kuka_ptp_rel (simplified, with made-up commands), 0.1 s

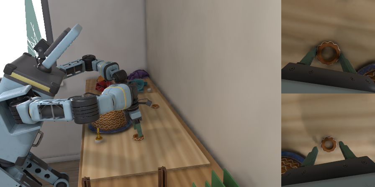R joints 133 40 -103 99 -90 77 52, 568 -195 55, 18 2 -98, 12 -99 0, 70. L joints 131 42 -105 101 -92 75 54, 560 209 27, 17 -1 -99, -9 -100 0, 74. Torso joints 358. Base. Camera 410 -1366 652, 14 94 -32, 99 -16 -4

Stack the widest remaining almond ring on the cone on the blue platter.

L: PTP_REL {A1 0.43, A2 0.06, A3 0.30, A4 0.04, A5 0.42, A6 0.51, A7 -0.11}
L: GRIP(70.1)
